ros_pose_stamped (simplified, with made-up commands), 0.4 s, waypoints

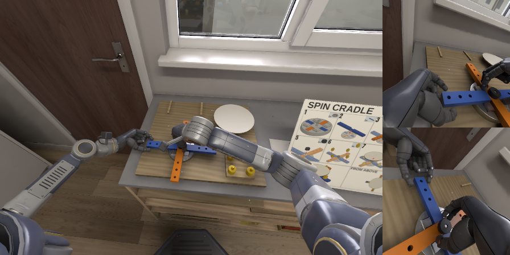R 468 47 68, 0 -1 -100, 88 48 0, 41, tips 15 19 124, 23 75 126, 6 75 126, -10 40 66, -21 39 60. L 485 186 51, -2 -80 -60, -100 3 0, 27, tips 15 -18 124, 15 -76 126, 6 -44 74, -10 -40 66, -21 -40 59. Base. Head 0 50. Camera 111 2 604, 65 0 -76, 0 -100 0
right_pose: {position: {x: 0.4681, y: 0.0468, z: 0.0675}, orientation: {x: 0.509, y: 0.861, z: -0.002, w: 0.003}}
right_gripper: {position: 0.0413}
right_thumb: {thumb_x: 0.0149, thumb_y: 0.0187, thumb_z: 0.1241}
right_index: {index_x: 0.0235, index_y: 0.0750, index_z: 0.1256}
right_middle: {middle_x: 0.0064, middle_y: 0.0751, middle_z: 0.1255}
right_ring: {ring_x: -0.0099, ring_y: 0.0402, ring_z: 0.0663}
right_little: {little_x: -0.0215, little_y: 0.0390, little_z: 0.0596}
left_pose: {position: {x: 0.4849, y: 0.1862, z: 0.0511}, orientation: {x: 0.624, y: -0.641, z: 0.311, w: 0.320}}
left_gripper: {position: 0.0270}
left_thumb: {thumb_x: 0.0151, thumb_y: -0.0179, thumb_z: 0.1242}
left_index: {index_x: 0.0148, index_y: -0.0761, index_z: 0.1255}
left_middle: {middle_x: 0.0063, middle_y: -0.0437, middle_z: 0.0741}
left_ring: {ring_x: -0.0100, ring_y: -0.0404, ring_z: 0.0659}
left_little: {little_x: -0.0215, little_y: -0.0395, little_z: 0.0591}
base: {forward: 0.0000, left: 0.0000, turn_left: 0.000}
head: {pan: 0.003, tilt: 0.866}

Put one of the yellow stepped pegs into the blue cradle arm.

right_pose: {position: {x: 0.4661, y: 0.0352, z: 0.0879}, orientation: {x: 0.502, y: 0.865, z: 0.001, w: 0.000}}
right_gripper: {position: 0.0395}
right_thumb: {thumb_x: 0.0149, thumb_y: 0.0197, thumb_z: 0.1241}
right_index: {index_x: 0.0235, index_y: 0.0740, index_z: 0.1256}
right_middle: {middle_x: 0.0064, middle_y: 0.0746, middle_z: 0.1255}
right_ring: {ring_x: -0.0099, ring_y: 0.0402, ring_z: 0.0656}
right_little: {little_x: -0.0213, little_y: 0.0389, little_z: 0.0597}
left_pose: {position: {x: 0.4861, y: 0.1887, z: 0.0822}, orientation: {x: 0.624, y: -0.641, z: 0.325, w: 0.307}}
left_gripper: {position: 0.0272}
left_thumb: {thumb_x: 0.0152, thumb_y: -0.0181, thumb_z: 0.1242}
left_index: {index_x: 0.0151, index_y: -0.0768, index_z: 0.1255}
left_middle: {middle_x: 0.0063, middle_y: -0.0439, middle_z: 0.0736}
left_ring: {ring_x: -0.0100, ring_y: -0.0399, ring_z: 0.0662}
left_little: {little_x: -0.0212, little_y: -0.0396, little_z: 0.0591}
